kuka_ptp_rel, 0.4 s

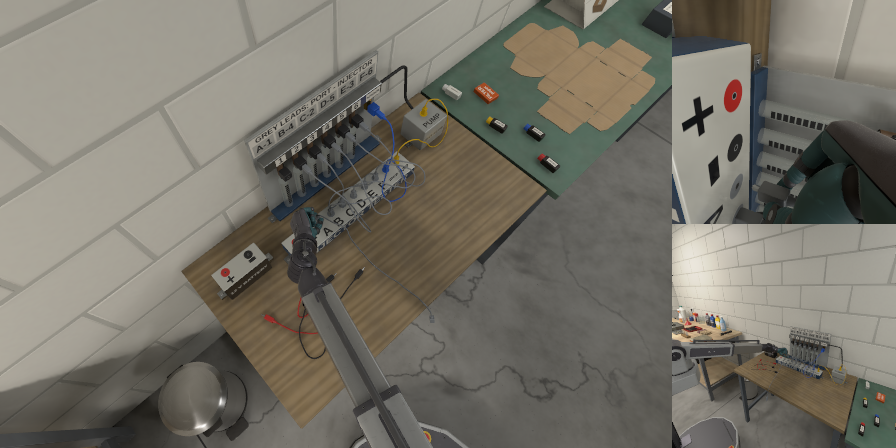R joints 2 74 252 -66 -29 8, 905 -148 871, 25 -80 -54, 96 29 0, 0, tips 17 39 122, 16 63 122, 7 33 70, -8 29 64, -17 31 56. Torso joints 696. Base. Camera 411 50 1949, 38 -20 -90, -50 -87 -2

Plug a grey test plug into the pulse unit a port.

; hold
